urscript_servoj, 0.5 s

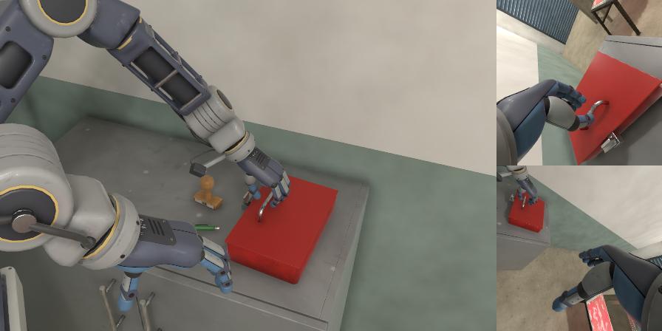R joints 9 -22 16 144 3 20 5, 496 -80 345, 0 0 -100, 100 0 0, 81, tips 13 -10 103, 18 89 104, 3 90 105, -11 90 102. L joints 35 51 22 98 54 19 -127, 762 238 104, 15 13 -98, -65 76 0, 24, tips 12 -21 104, 18 -57 105, 4 -58 105, -11 -58 102. Torso joints 588. Camera 437 -411 774, 31 71 -63, 92 -40 0
servoj([0.1537, -0.3848, 0.2798, 2.5146, 0.0558, 0.3574, 0.0948]) # right
rq_move(0) # right
set_thumb([0.013, -0.010, 0.103]) # right
set_index([0.018, 0.089, 0.104]) # right
set_middle([0.003, 0.090, 0.105]) # right
set_ring([-0.011, 0.090, 0.102]) # right
servoj([0.6077, 0.8885, 0.3799, 1.7126, 0.9489, 0.3301, -2.2212]) # left
rq_move(180) # left
set_thumb([0.012, -0.021, 0.104]) # left
set_index([0.018, -0.057, 0.105]) # left
set_middle([0.004, -0.058, 0.105]) # left
set_ring([-0.011, -0.058, 0.102]) # left
set_torso([0.588])

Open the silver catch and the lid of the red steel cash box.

servoj([0.6304, 0.9675, 0.4056, 1.6747, 0.9453, 0.2983, -2.2651]) # left
rq_move(179) # left
set_thumb([0.013, -0.021, 0.104]) # left
